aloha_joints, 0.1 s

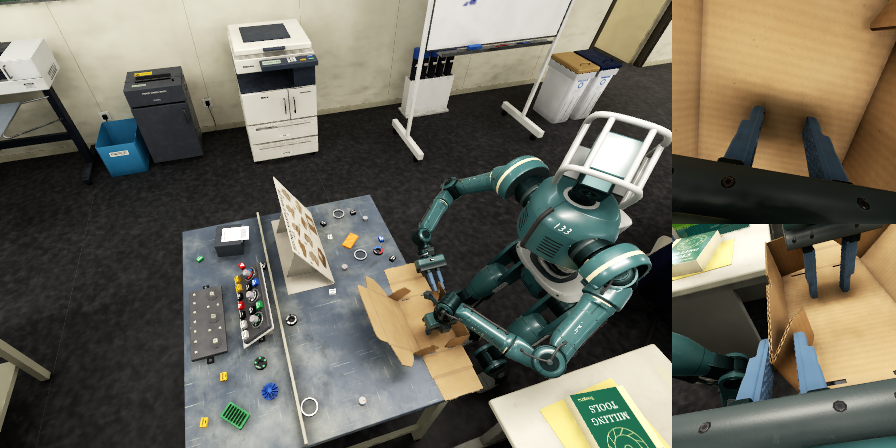R joints 21 45 -47 102 107 -50 104, 377 -62 820, 1 91 -43, 100 0 1, 20. L joints 53 24 -72 88 60 -86 148, 455 75 775, 0 -8 -100, -100 1 0, 39. Torso joints 387. Base. Camera 985 564 2009, -20 -65 -73, -96 28 1
[0.932, 0.425, -1.259, 1.540, 1.040, -1.500, 2.583, 0.35, 0.366, 0.778, -0.828, 1.780, 1.865, -0.874, 1.817, 0.19, 0.387, 0.000, 0.000, 0.000]

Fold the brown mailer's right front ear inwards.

[0.915, 0.421, -1.266, 1.516, 1.036, -1.474, 2.568, 0.36, 0.385, 0.762, -0.832, 1.756, 1.866, -0.884, 1.818, 0.07, 0.386, 0.000, 0.000, 0.000]
